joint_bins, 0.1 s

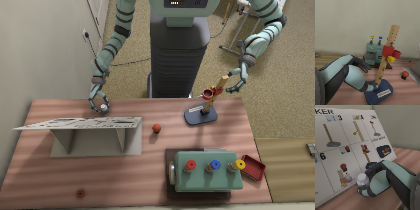R joints -4 13 18 108 41 -45 64, 470 -377 32, 64 50 -58, 62 -79 0, 27, tips 13 16 104, 20 55 106, 5 55 105. L joints 3 52 -16 136 40 -48 100, 421 171 160, 26 -78 -57, -96 -28 -6, 38, tips 13 -14 105, 20 -65 105, 5 -65 106. Torso joints 238. Base. Camera 829 -129 757, -46 1 -89, 0 100 1

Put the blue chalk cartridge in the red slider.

128 127 127 133 128 123 131 34 128 130 127 128 127 128 128 128 128 128 128 128 128 128 128 128 121 128 128 128 128 128 128 128 128 128 128 128 128 128
